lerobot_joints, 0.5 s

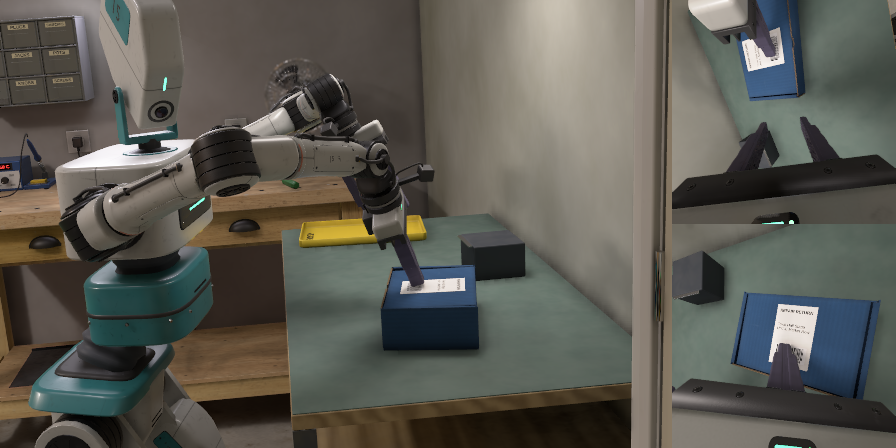R joints 116 27 -113 91 110 -55 60, 551 -38 89, 26 34 -90, 3 -94 -34, 0. L joints 113 34 -86 107 89 -93 -17, 495 116 182, 42 0 -91, -91 1 -42, 60. Torso joints 276. Base. Camera 625 -1552 548, -14 96 -23, 99 12 -7
{"right_j1.pos": 115.7, "right_j2.pos": 27.1, "right_j3.pos": -112.6, "right_j4.pos": 91.3, "right_j5.pos": 109.9, "right_j6.pos": -54.8, "right_j7.pos": 59.7, "right_grip.pos": 0, "left_j1.pos": 113.1, "left_j2.pos": 33.8, "left_j3.pos": -86.3, "left_j4.pos": 106.9, "left_j5.pos": 89.2, "left_j6.pos": -92.8, "left_j7.pos": -17.3, "left_grip.pos": 47, "t1.pos": 276.2, "forward.pos": 0.0, "left.pos": 0.0, "turn_left.pos": 0.0}

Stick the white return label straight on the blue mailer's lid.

{"right_j1.pos": 119.6, "right_j2.pos": 34.1, "right_j3.pos": -110.7, "right_j4.pos": 91.5, "right_j5.pos": 114.2, "right_j6.pos": -61.8, "right_j7.pos": 52.6, "right_grip.pos": 26, "left_j1.pos": 113.1, "left_j2.pos": 33.7, "left_j3.pos": -86.3, "left_j4.pos": 106.8, "left_j5.pos": 89.2, "left_j6.pos": -92.8, "left_j7.pos": -17.4, "left_grip.pos": 47, "t1.pos": 275.8, "forward.pos": 0.1, "left.pos": 0.1, "turn_left.pos": 0.0}
